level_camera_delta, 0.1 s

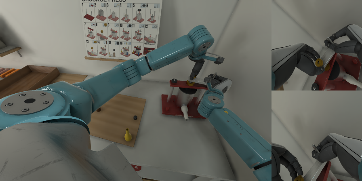R 380 316 450, 3 16 99, 99 -13 -1, 0, tips 14 41 123, 20 48 125, 4 46 123. L 295 319 466, 0 100 0, -62 -1 -78, 34, tips 16 -23 124, 24 -72 125, 6 -72 125. Base. Head 47 42. Camera 552, 0 67 74, 100 0 0

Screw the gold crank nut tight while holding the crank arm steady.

R500500500t505516493i500489496m500498499 L501500500500451500502t499499500i500501500m500500500 B500500500
